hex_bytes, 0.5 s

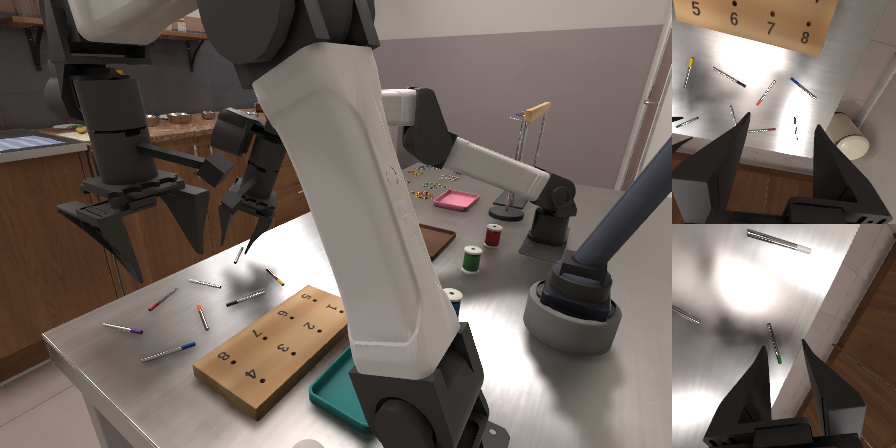R -180 282 592, -38 92 3, -92 -38 -3, 41. L -193 198 377, 1 100 2, -56 3 -83, 75. Camera 310, 0 38 92, 100 0 0

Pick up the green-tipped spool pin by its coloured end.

7FE7EE8637E883C816740800800800800800800000
